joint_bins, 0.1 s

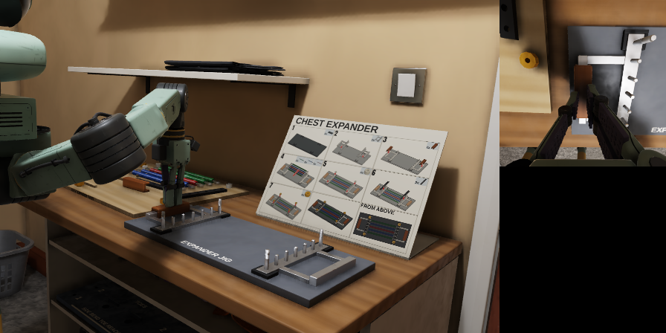R joints 94 105 -65 128 -63 99 40, 524 -146 59, 0 0 -100, 0 -100 0, 13. Torso joints 555. Base. Camera -177 -998 354, 75 64 -19, 66 -75 5

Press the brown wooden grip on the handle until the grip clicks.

128 129 130 127 130 129 128 28 128 128 128 128
